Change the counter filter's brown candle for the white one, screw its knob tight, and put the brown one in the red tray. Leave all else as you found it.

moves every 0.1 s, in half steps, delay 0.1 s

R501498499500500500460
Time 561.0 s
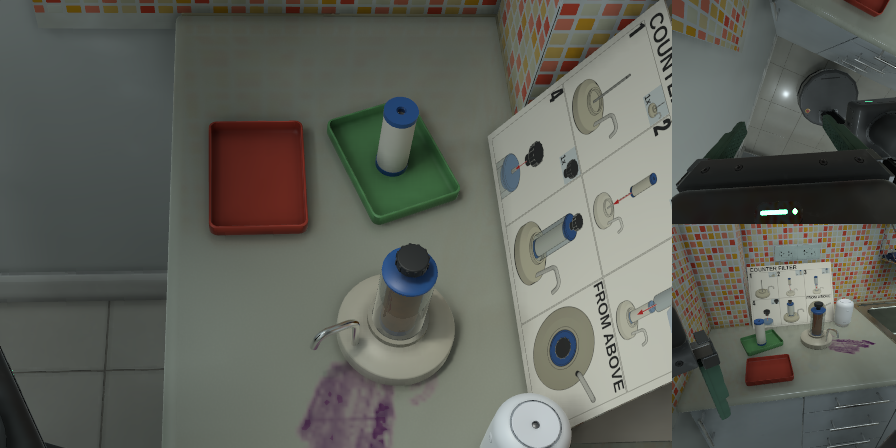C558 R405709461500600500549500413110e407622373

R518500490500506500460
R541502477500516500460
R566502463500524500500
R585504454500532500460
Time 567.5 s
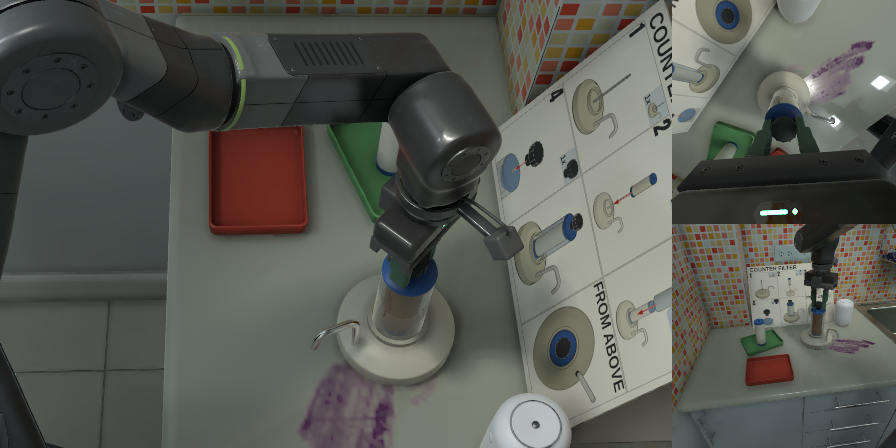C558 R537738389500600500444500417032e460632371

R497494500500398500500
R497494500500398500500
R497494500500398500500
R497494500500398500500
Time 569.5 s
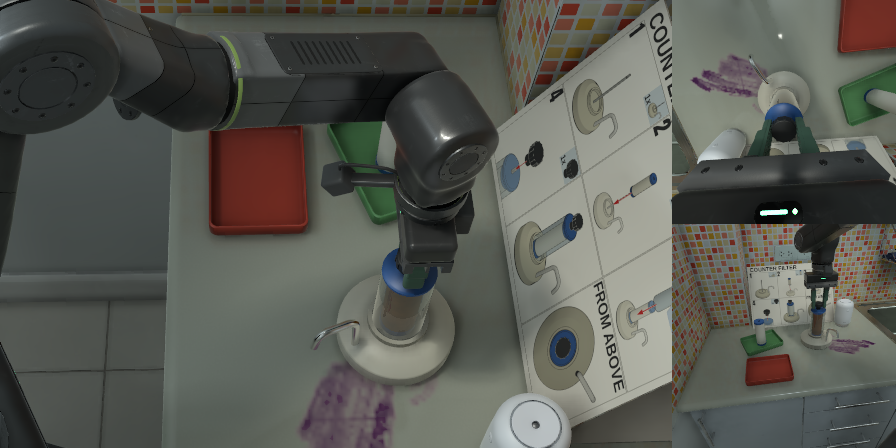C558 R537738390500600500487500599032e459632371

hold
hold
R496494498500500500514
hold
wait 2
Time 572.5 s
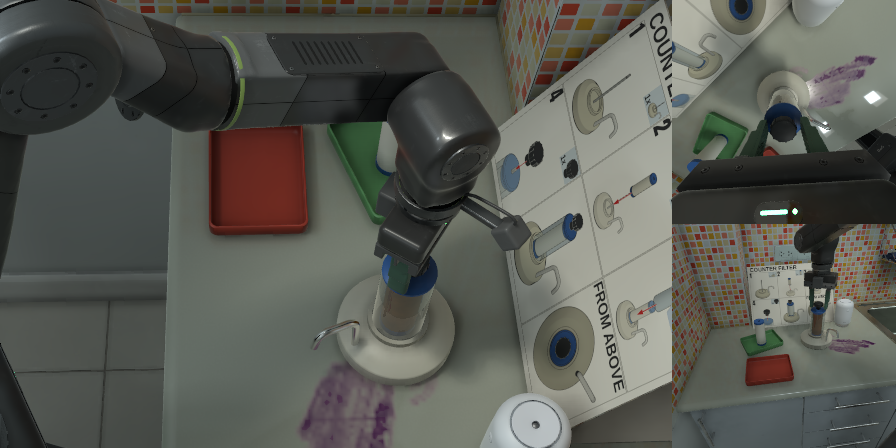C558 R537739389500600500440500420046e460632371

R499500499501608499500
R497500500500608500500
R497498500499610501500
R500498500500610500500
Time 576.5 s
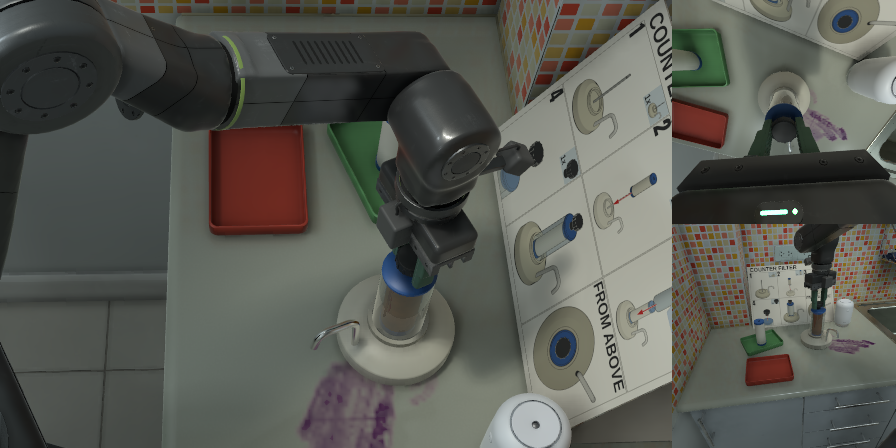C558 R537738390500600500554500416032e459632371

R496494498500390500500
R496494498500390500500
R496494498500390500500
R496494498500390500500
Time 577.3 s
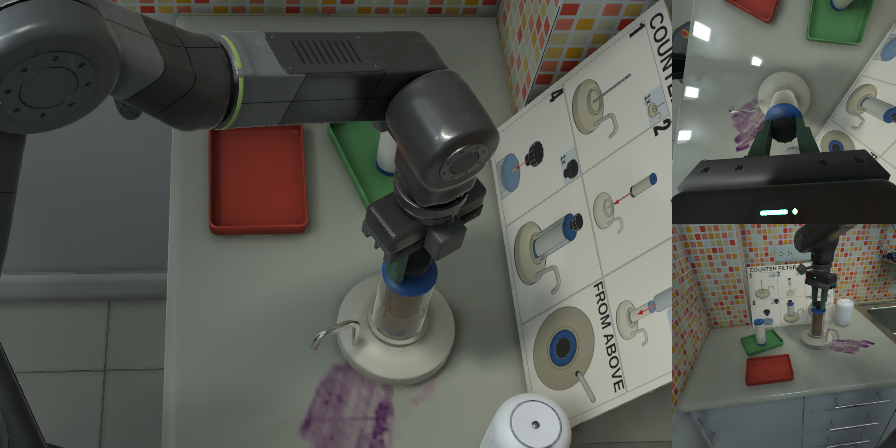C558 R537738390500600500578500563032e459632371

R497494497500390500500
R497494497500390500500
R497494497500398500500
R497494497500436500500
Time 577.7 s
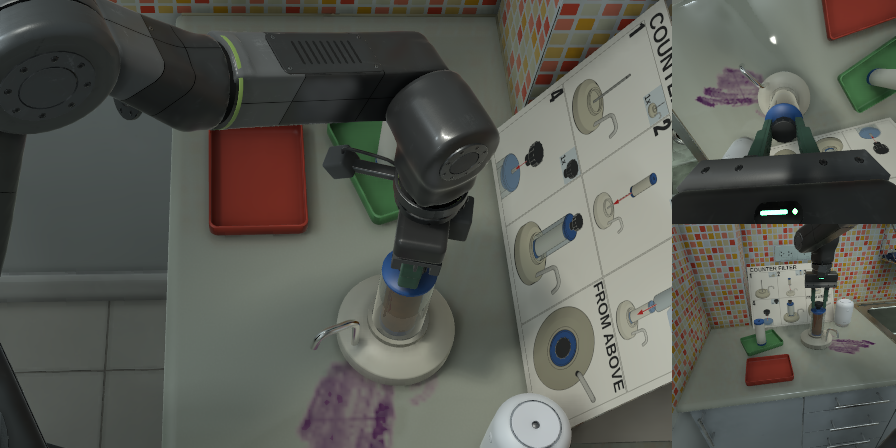C558 R537738390500600500506500600032e459632371

hold
hold
hold
R499494499500500500514
hold
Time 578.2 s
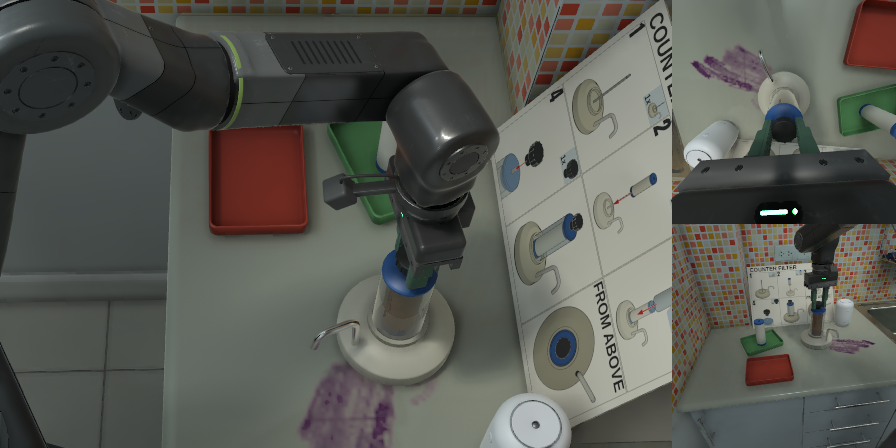C558 R537738389500600500477500597032e459632371

hold
hold
R497500500
hold
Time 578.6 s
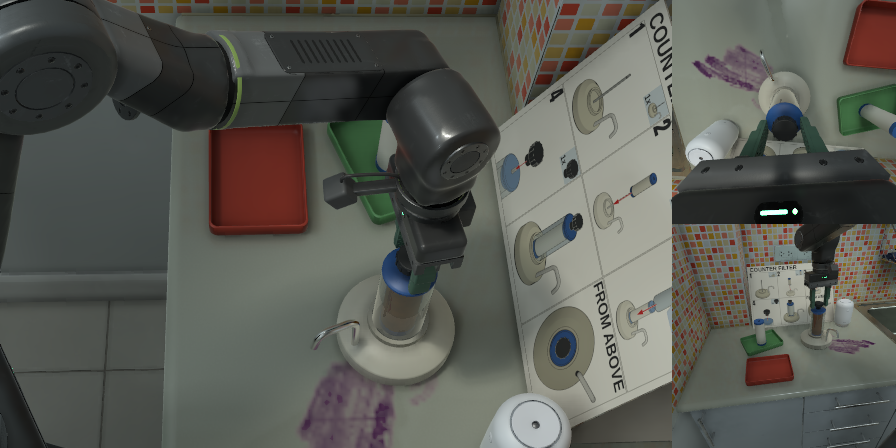C558 R537737389500600500477500597046e459632371

R497500500500526500500
R497500500500570500500
R499500499500600500500
R499502499500608500500
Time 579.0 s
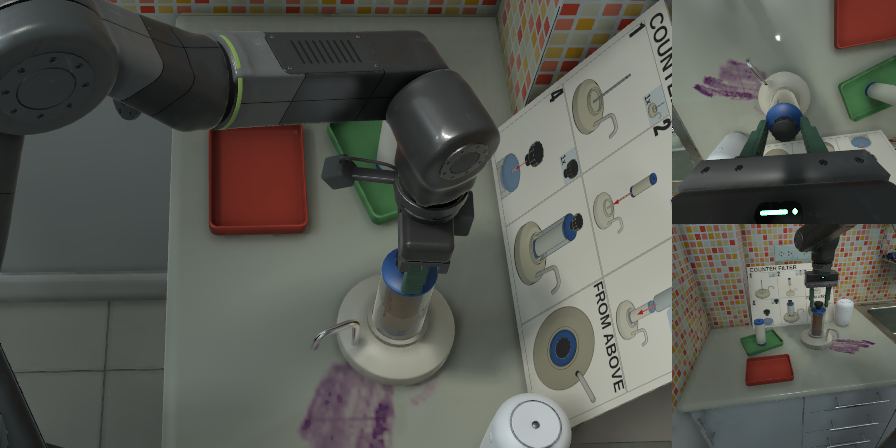C558 R537738389500600500512500599046e459632371

R500502500499608499500
R499500501499610499500
R497498500500610500500
R497498500500610500500
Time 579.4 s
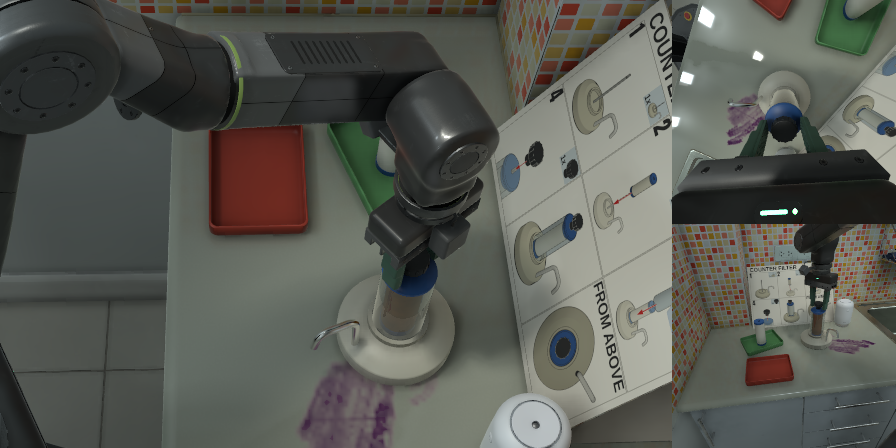C558 R537738389500600500582500557046e459632371

R499498499500610500500
R497498500500608500500
R497498500500608500500
R497498500500610500500
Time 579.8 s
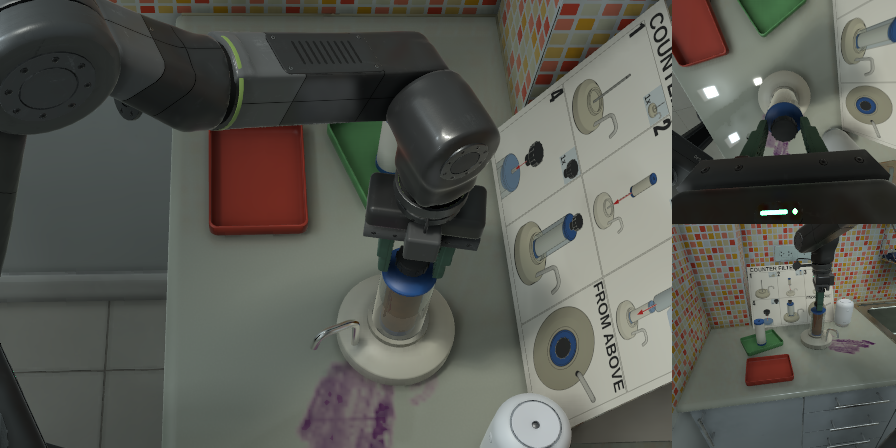C558 R537738389500600500598500478046e459632371

R499500499500610500500
R499500499500610500500
R499498499500610500500
R497498500500608500500
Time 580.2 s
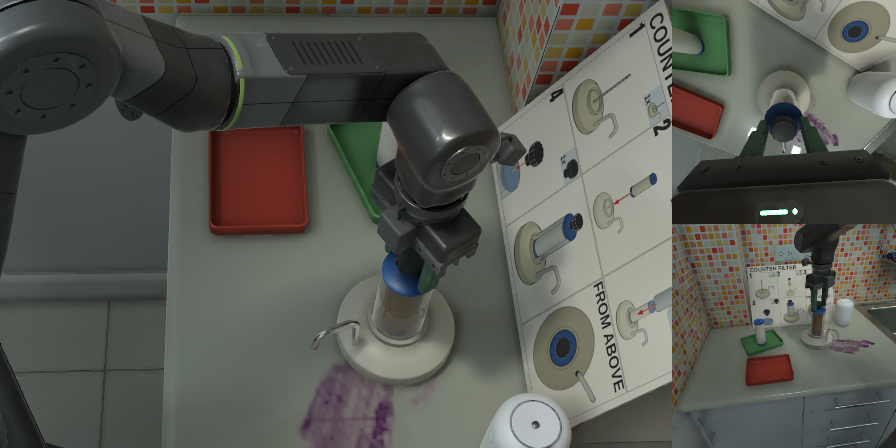C558 R537738389500600500548500413046e460632371

R497498500500608500500
R497498500500610500500
R500498500500610500500
R500498500500610500500
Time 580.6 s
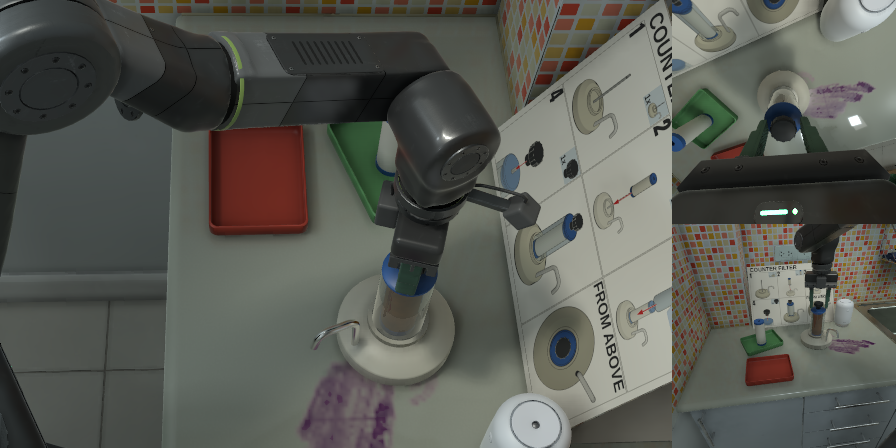C558 R537738389500600500468500405046e460632371

R497500500500610500500
R497498500499608499500
R499498499499608499500
R499498499500610500500
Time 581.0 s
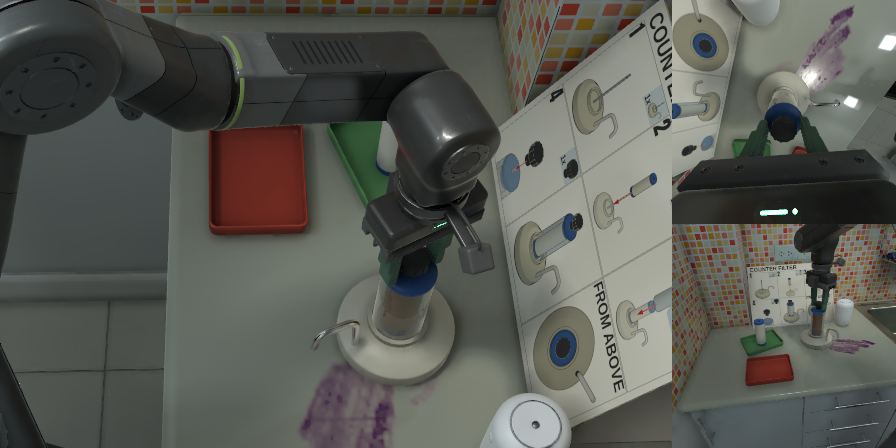C558 R537738389500600500408500460046e460632371

R497500500501610499500
R497498500501610499500
R497498500500610500500
R499498499500608500500
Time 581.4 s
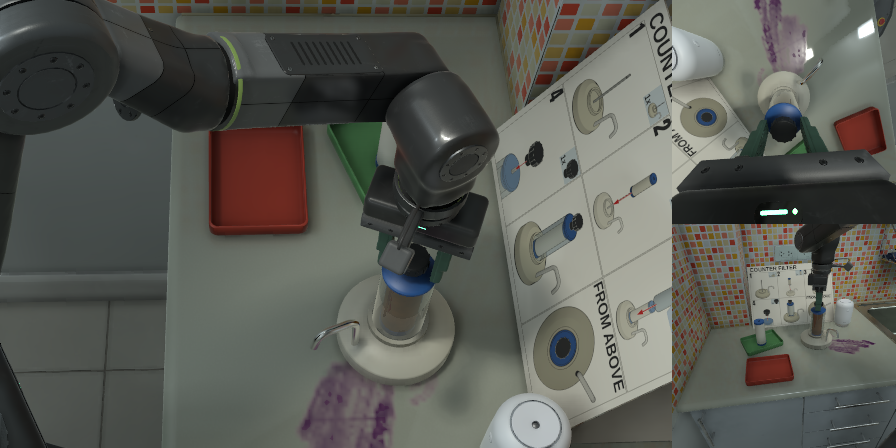C558 R537738389500600501409500542046e459632371

R499500499500584500500
R497498500500540500500
hold
hold
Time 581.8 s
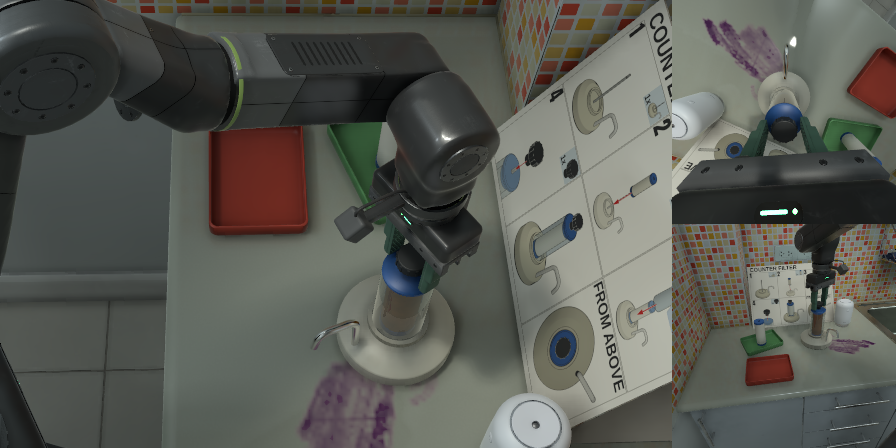C558 R537738389500600500440500580046e459632371

R499500499500500500460
R499500499500500500460
R499498499500500500460
hold
R497498500499500499466
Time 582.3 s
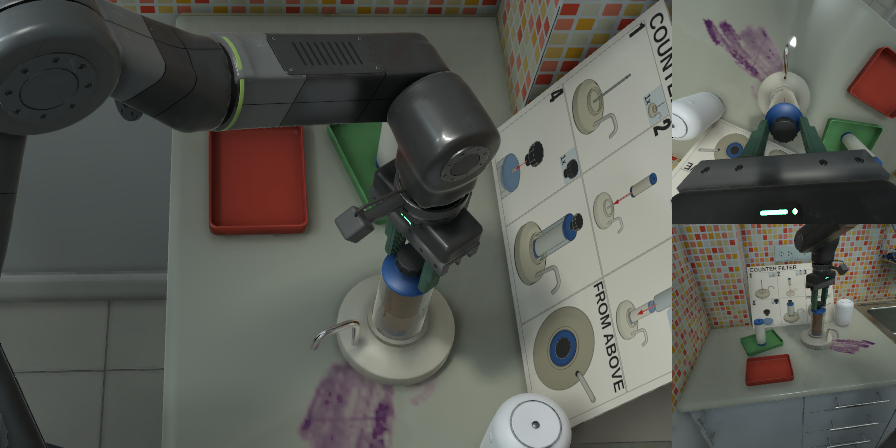C558 R537738389500600500440500580034e460632371

hold
hold
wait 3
R499498499500454500500
R499496499500406500500
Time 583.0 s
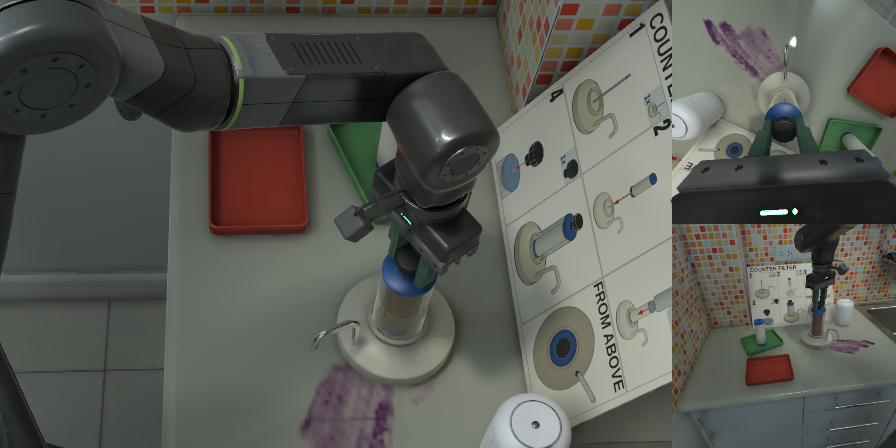C558 R537738389500600500436500577032e459632371

R499494499500392500500
R499494499500392500500
R497494500500390500500
R497494500500390500500
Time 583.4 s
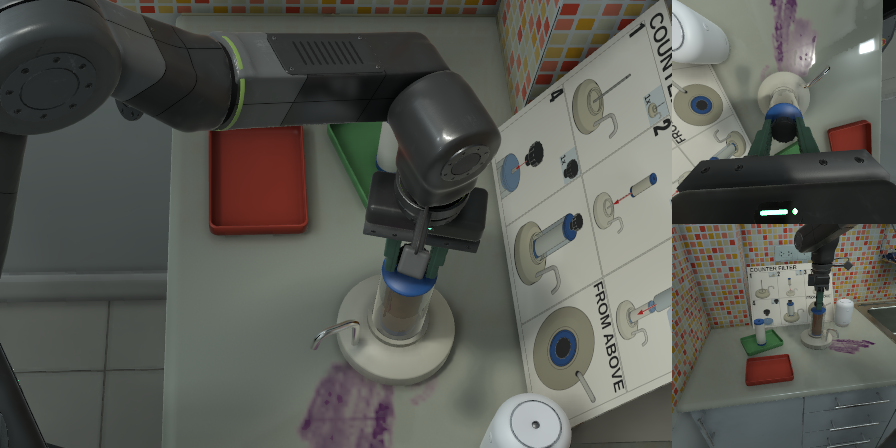C558 R537738389500600500400500506032e459632371

R497494500500390500500
R497494500500390500500
R497494500500390500500
R497494500500390500500
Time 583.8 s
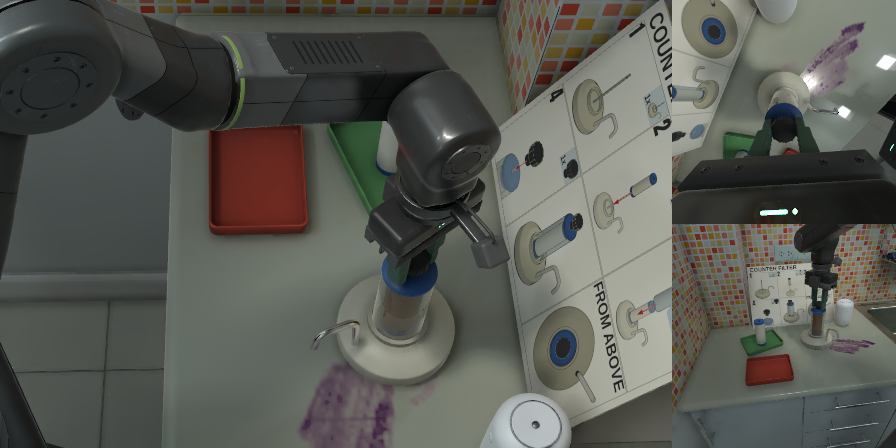C558 R537738389500600500429500429032e459632371

R497494500501390501500
R497494500501390501500
R497494500500392500500
R496494498501392499500
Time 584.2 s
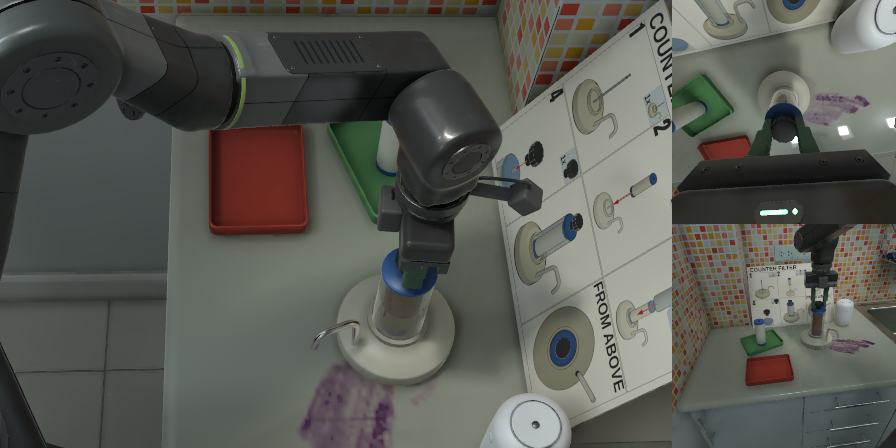C558 R537738390500600500505500400032e460632371

R496494498500390500500
R496494498501390501500
R496494498501390501500
R496494498501390501500
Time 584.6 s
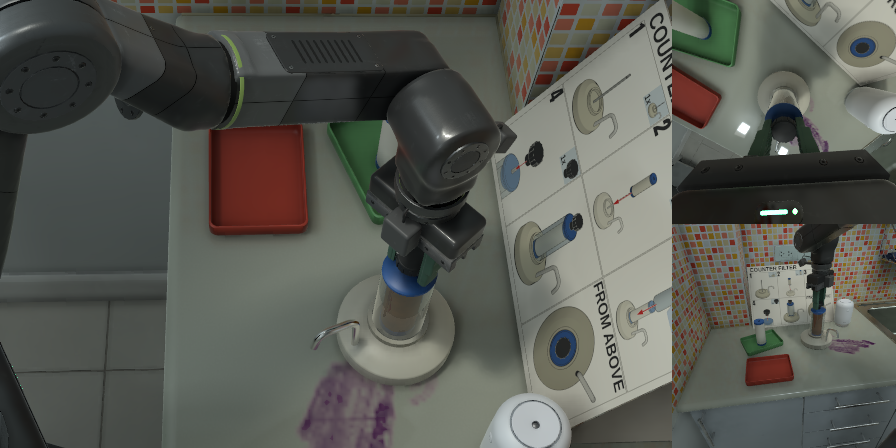C558 R537738390500600500577500437032e459632371

R496494498501390501500
R496494498501390501500
R496494498499390501500
R496494498499392501500
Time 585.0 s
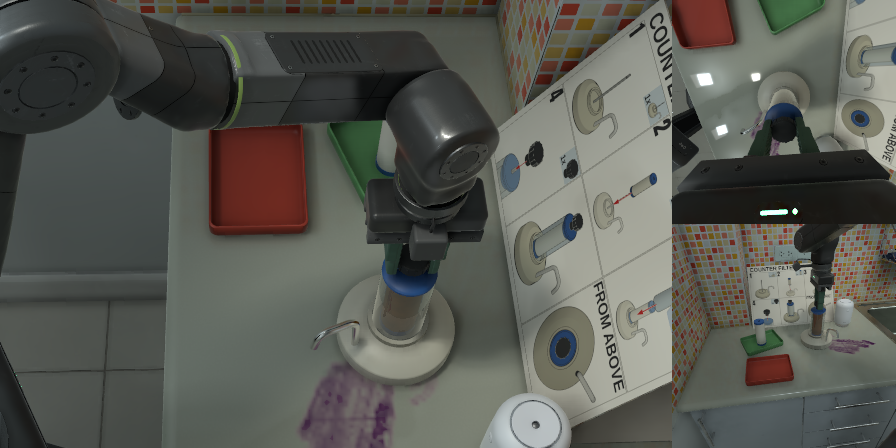C558 R537738390500600500599500516032e459632371

R496494498500392500500
R497494497500390500500
R497494497499390501500
R497494497499390501500
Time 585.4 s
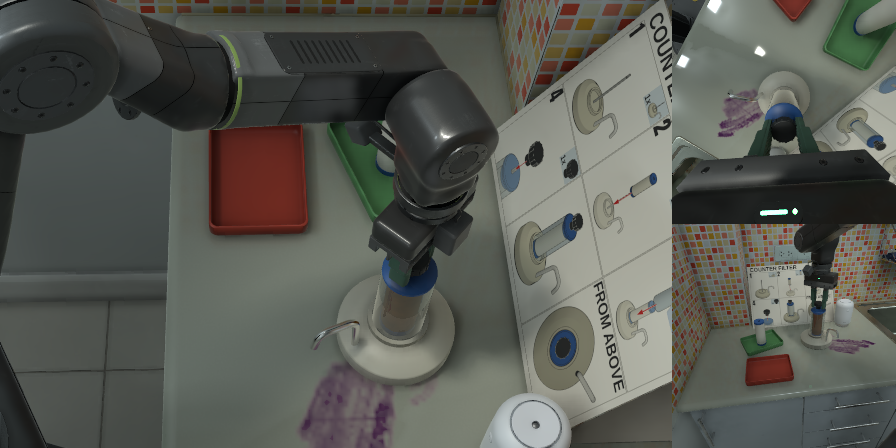C558 R537738390501600500555500584032e459632371

R497494497499390501500
R497494497500398500500
R497494497500438500500
R496494498499478501500
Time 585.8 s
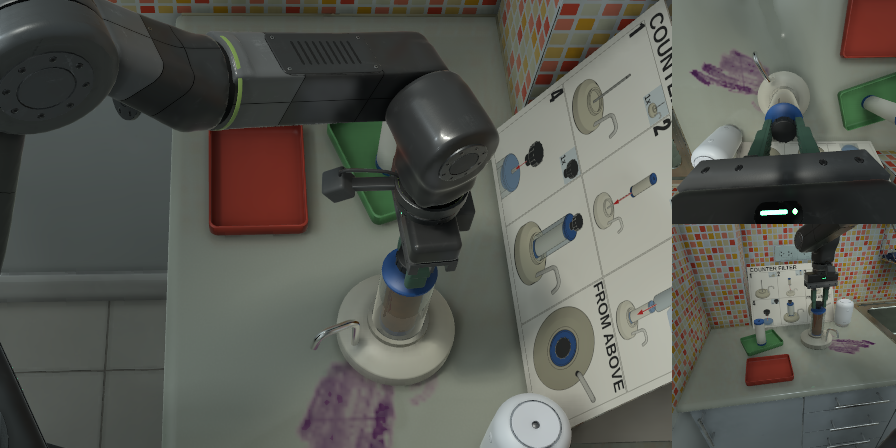C558 R537738389500600501482500598032e459632371

hold
hold
R497494497500502500514
hold
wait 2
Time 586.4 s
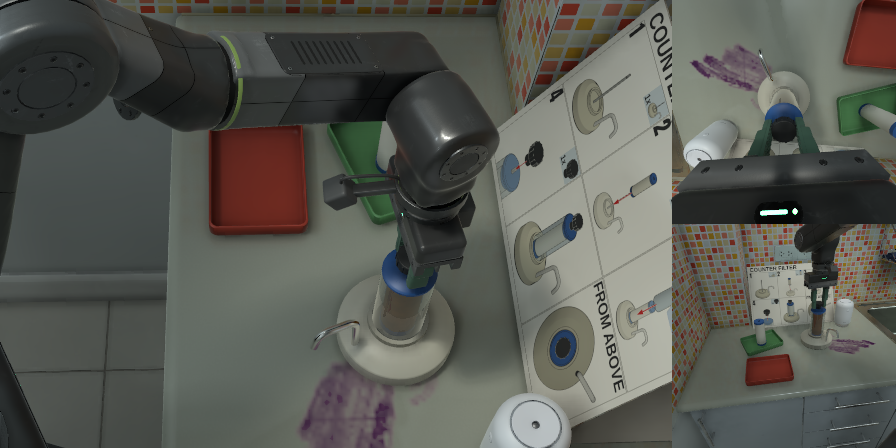C558 R537738389500600500477500597032e459632371

R497494500
R499500501
R499502501500508500500
R499500499500546500500
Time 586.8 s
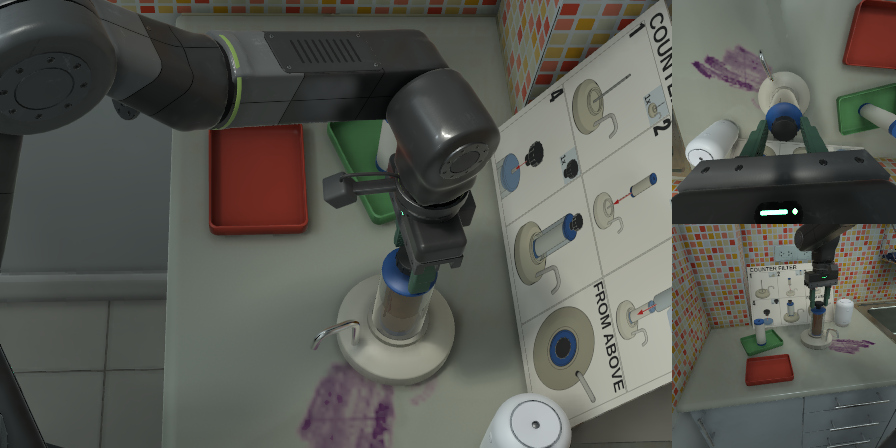C558 R537737389500600500479500598046e459632371

R499500499500588500500
R499502499499606501500
R497502500499608501500
R497500500499610499500
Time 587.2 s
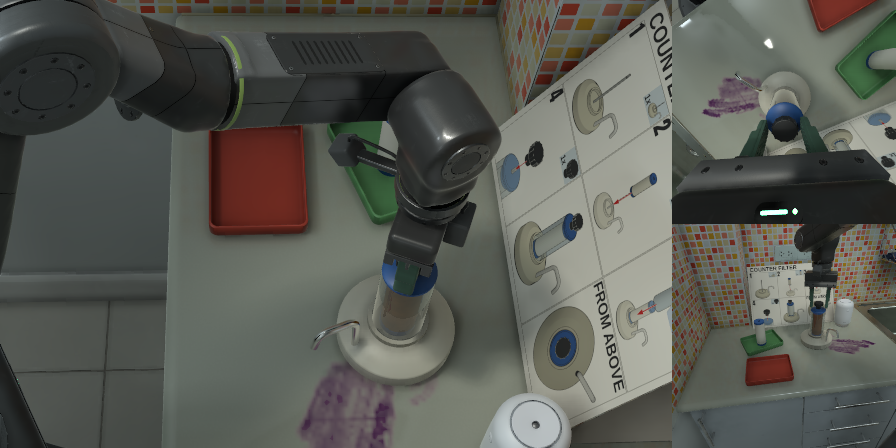C558 R537738389499600500542500591046e459632371

R497498500499610499500
R497498500500610500500
R500498500500610500500
R499498499500608500500
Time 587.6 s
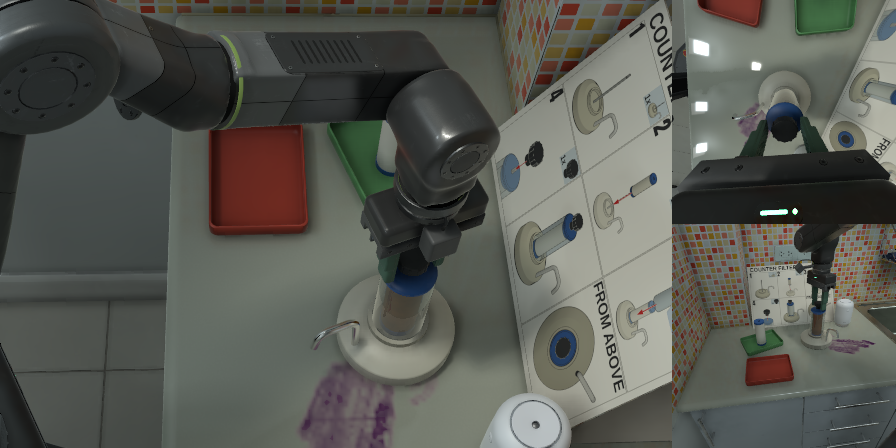C558 R537738389500600500596500529046e459632371

R497500500500608500500
R497498500500610500500
R497498500500610500500
R499498499500610500500
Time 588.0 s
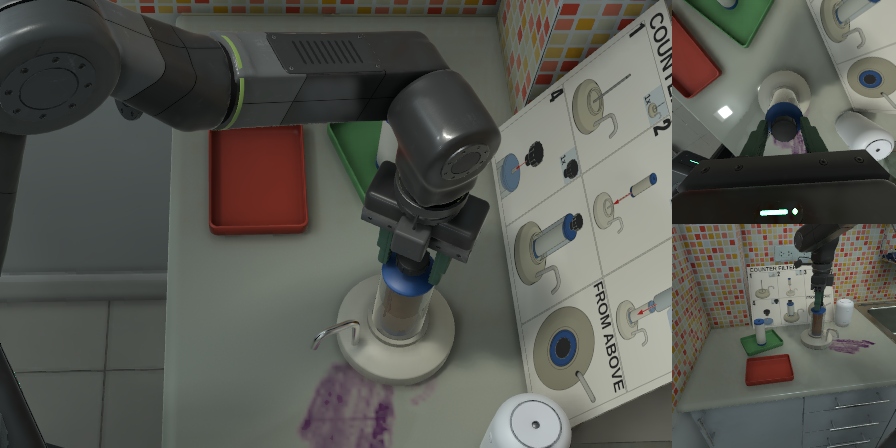C558 R537738389500600500586500449046e459632371

R499500499500610500500
R497500500500608500500
R497498500500608500500
R497498500500610500500
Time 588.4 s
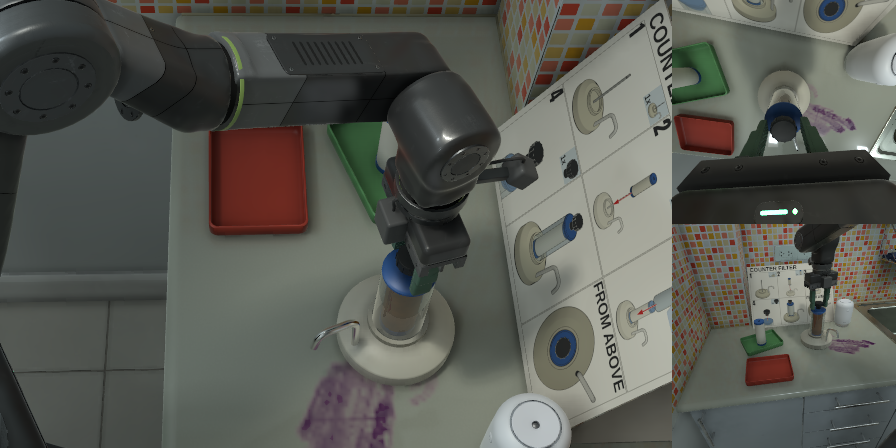C558 R537738389500600500520500402046e459632371

R499498499500610500500
R500498500500610500500
R500498500500610500500
R497498500500608500500
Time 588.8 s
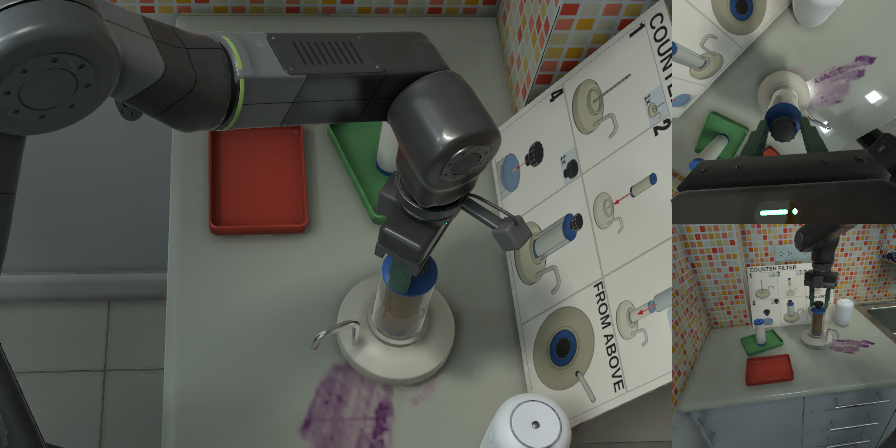C558 R537738389500600500440500420046e459632371

R497498500500608500500
R497498500500610500500
R499500499500610500500
R499500499499610499500
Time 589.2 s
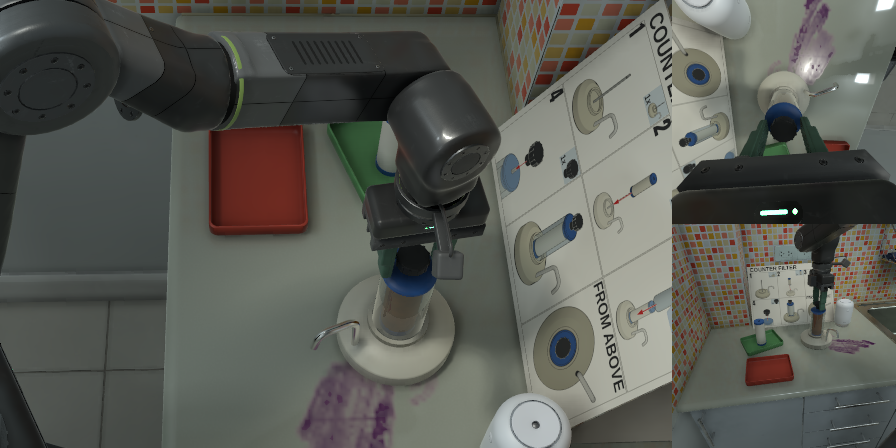C558 R537738389500600500400500491046e459632371

R497498500499610499500
R497498500500608500500
R497498500500600500500
R499498499500564500500
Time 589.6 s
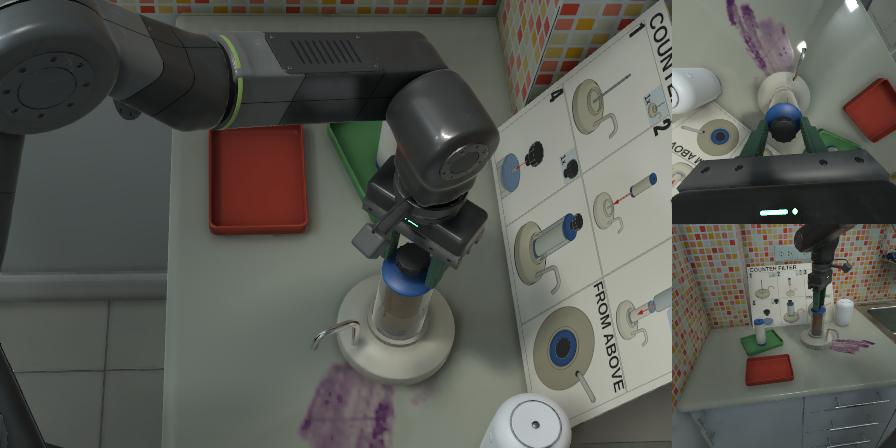C558 R537738389500600500426500567046e459632371

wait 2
R497500500500500500460
R497500500500500500460
R497498500500500500460
hold
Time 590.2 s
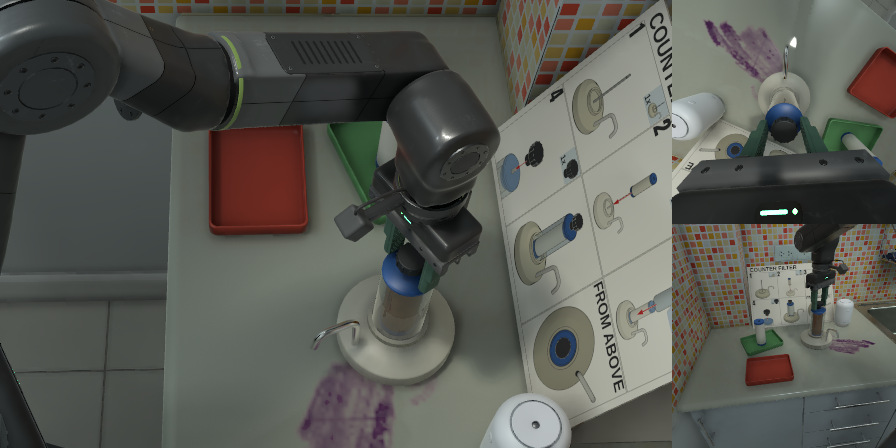C558 R537738389500600500440500580046e459632371

R500498500500500500463
hold
hold
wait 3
R499498499501452499500
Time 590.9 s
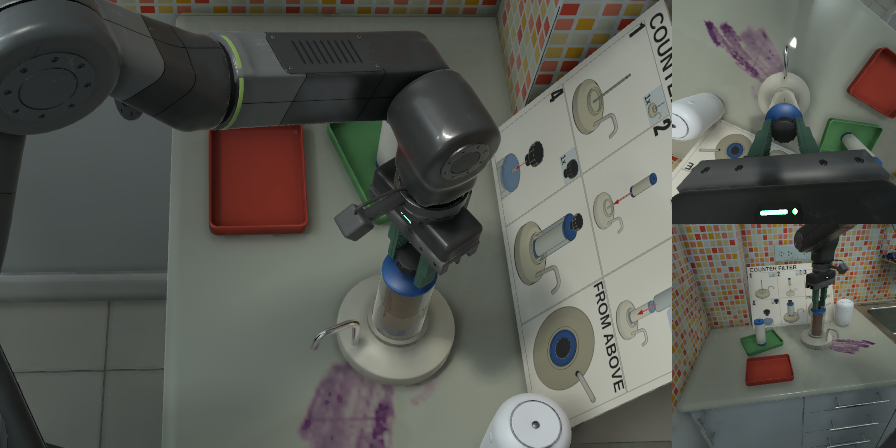C558 R537738389500600500440500580032e459632371

R499496499501406499500
R499496499500392500500
R499494499500392500500
R499494499500390500500
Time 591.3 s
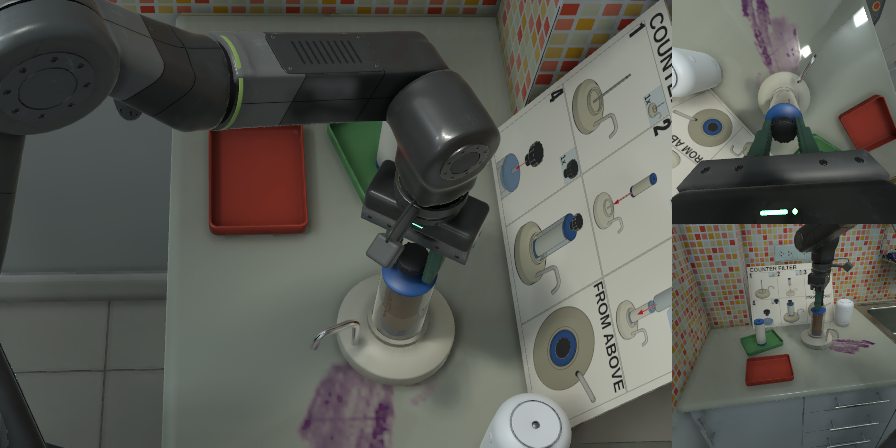C558 R537738389500600500407500536032e459632371

R499494499500390500500
R497494500500390500500
R497494500501390501500
R497494500501390501500
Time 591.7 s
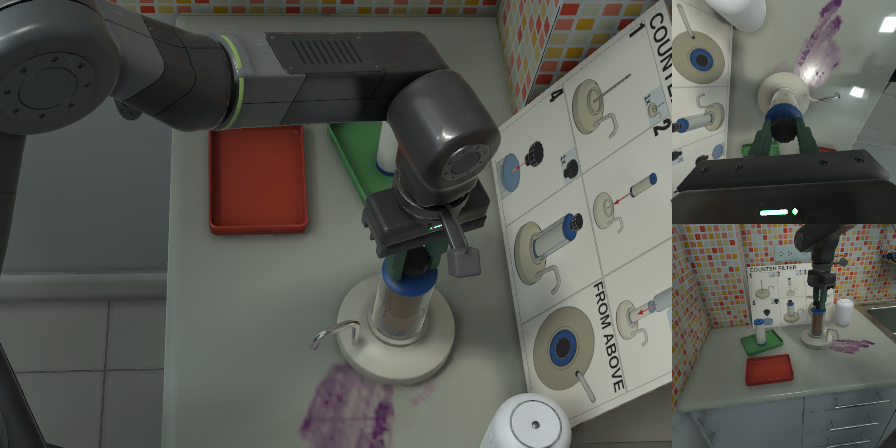C558 R537738389500600500411500455032e459632371

R497494500500390500500
R497494500500390500500
R497494500500392500500
R497494500500392500500
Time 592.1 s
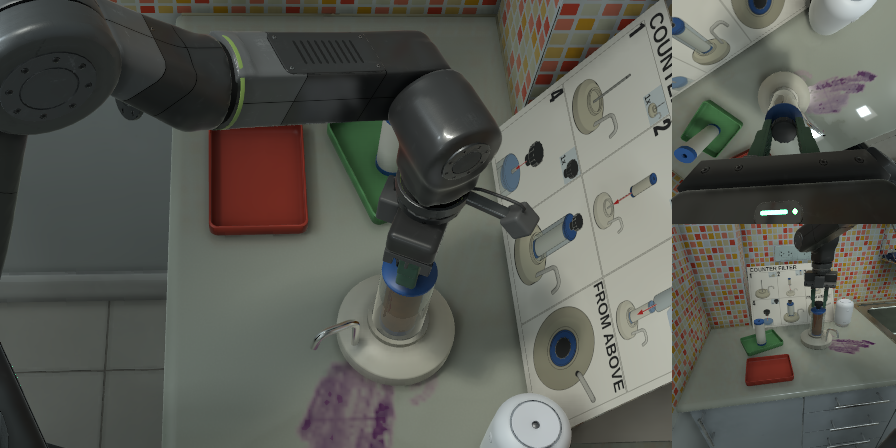C558 R537738389500600500474500403032e459632371

R497494500500390500500
R497494500500390500500
R496494498500390500500
R496494498500390500500
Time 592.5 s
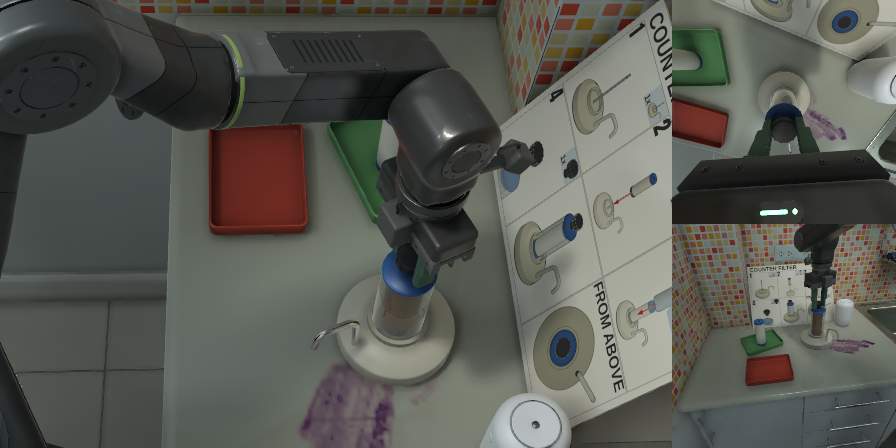C558 R537738390500600500554500416032e459632371

R496494498500390500500
R496494498500390500500
R496494498500390500500
R496494498500392500500
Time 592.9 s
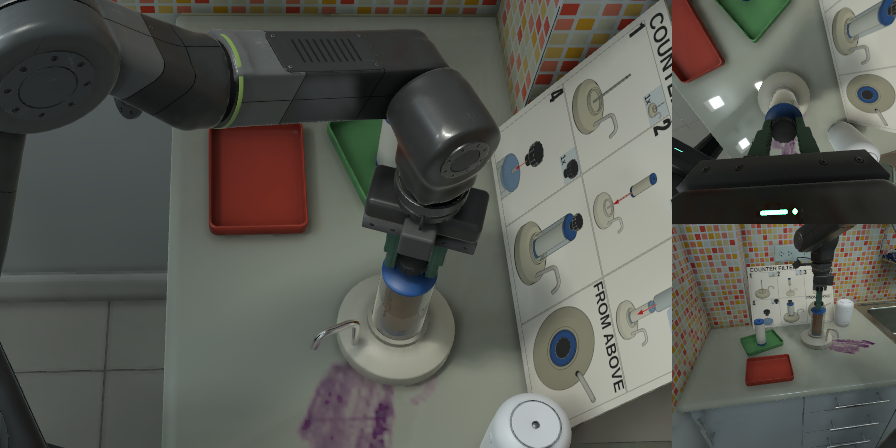C558 R537738390500600500599500484032e459632371

R496494498500392500500
R496494498500390500500
R497494497500390500500
R497494497500390500500
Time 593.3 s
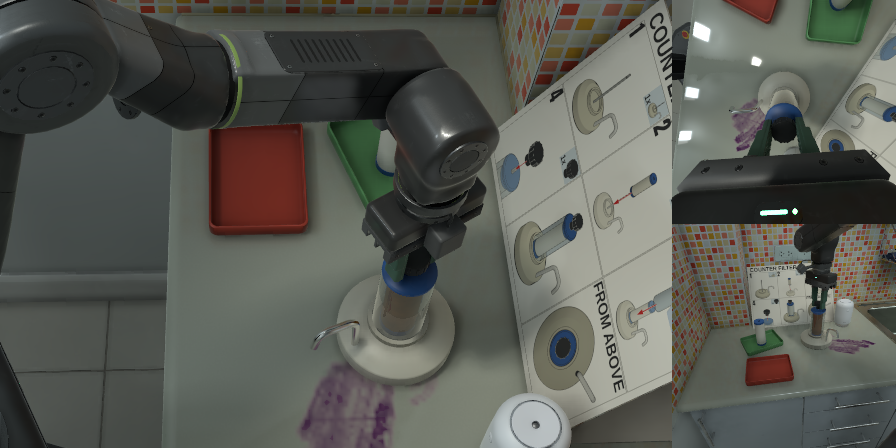C558 R537738390500600500578500562032e459632371

R497494497500390500500
R497494497500390500500
R497494497500398500500
R497494497500438500500
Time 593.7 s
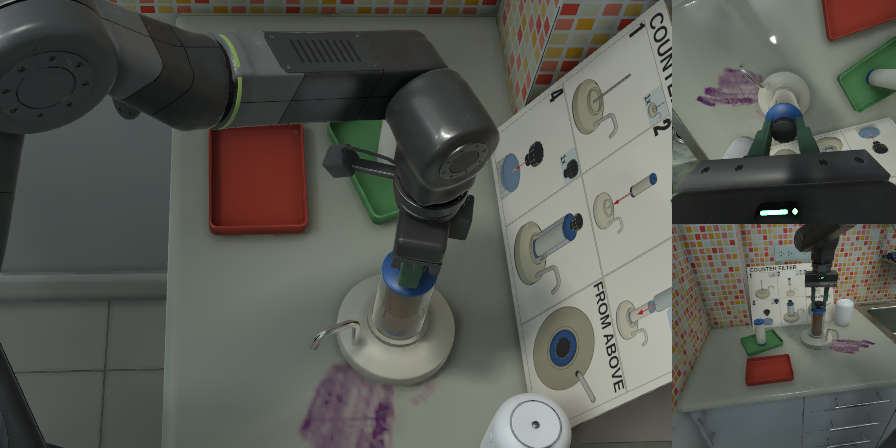C558 R537738390500600500506500600032e459632371

R497494497500478500500
hold
hold
R499494499500502500514
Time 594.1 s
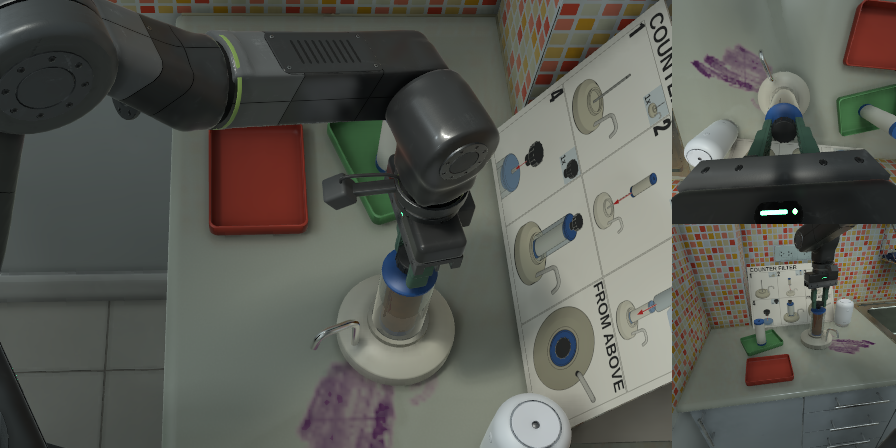C558 R537738389500600500477500597032e459632371

hold
hold
hold
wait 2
R497500500500508500500
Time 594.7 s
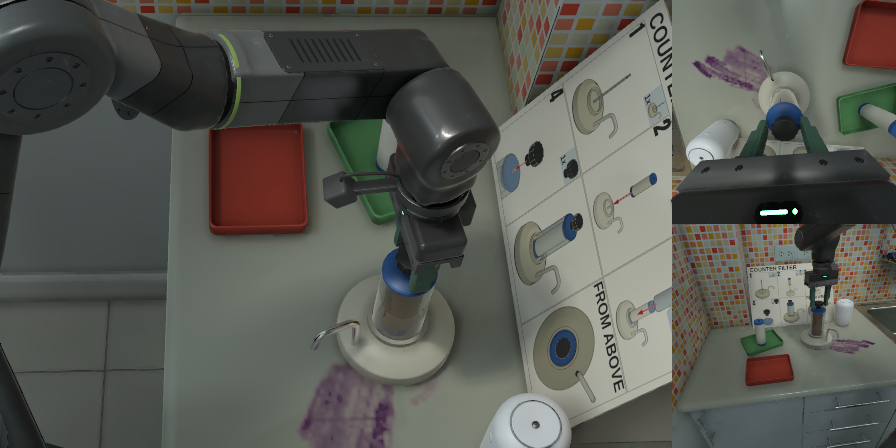C558 R537737389500600500478500597046e459632371

R497500500500546500500
R497502500500588500500
R497502500500606500500
R500502500499608501500
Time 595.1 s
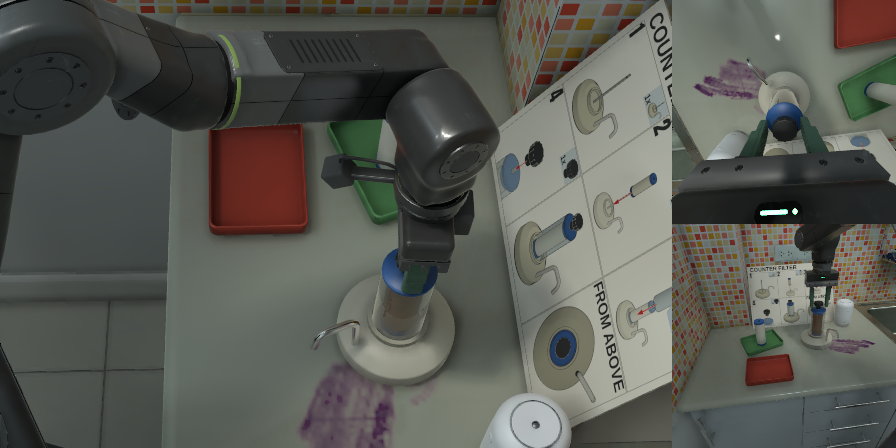C558 R537737389500600500512500599046e459632371

R500500500499610501500
R499500499500610500500
R497498500499608499500
R497498500499610499500
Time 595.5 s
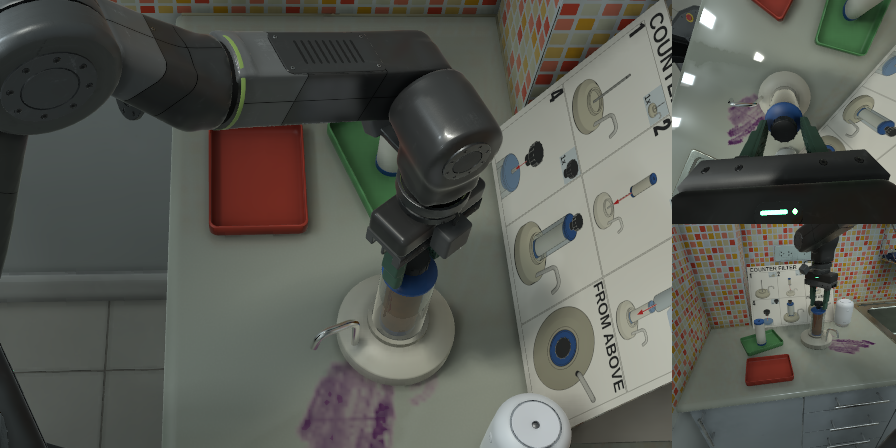C558 R537738389500600500582500557046e459632371

R497498500500610500500
R497498500500610500500
R499498499500610500500
R499498499500608500500
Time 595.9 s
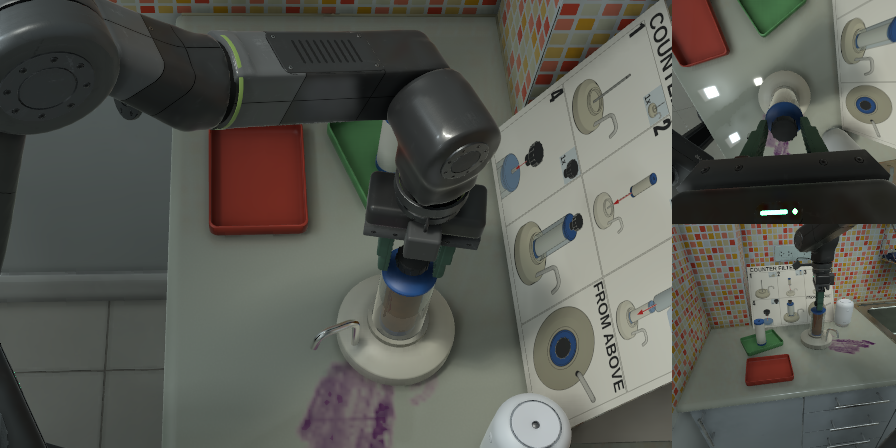C558 R537738389500600500597500477046e459632371

R497498500500608500500
R497500500500610500500
R497500500500610500500
R499498499500610500500
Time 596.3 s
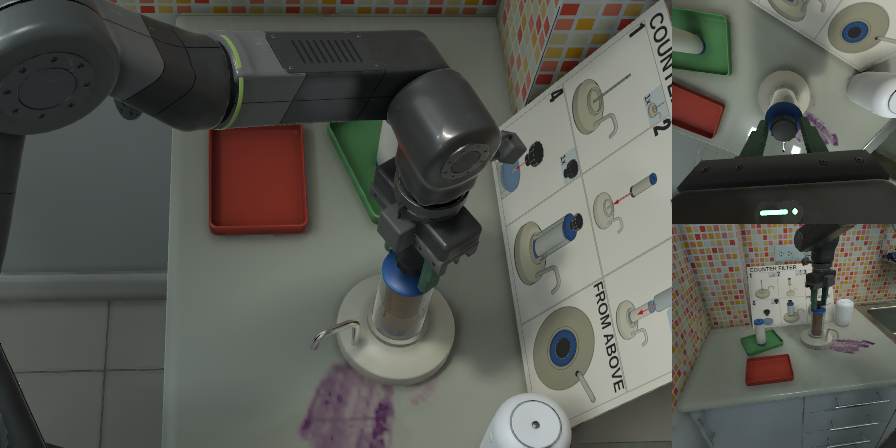C558 R537738389500600500549500413046e459632371

R499498499500610500500
R497498500500608500500
R499498501500608500500
R499498501500610500500
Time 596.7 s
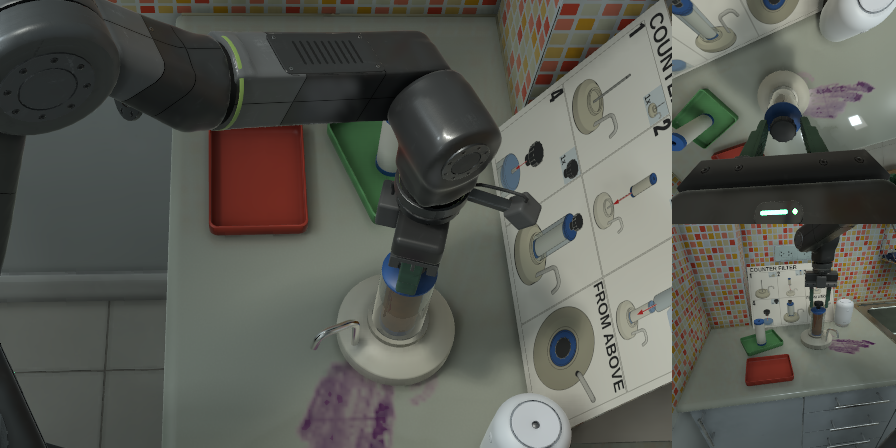C558 R537738389500600500468500405046e459632371

R499500499500610500500
R499500499499610499500
R499498499499610499500
R497498500500608500500
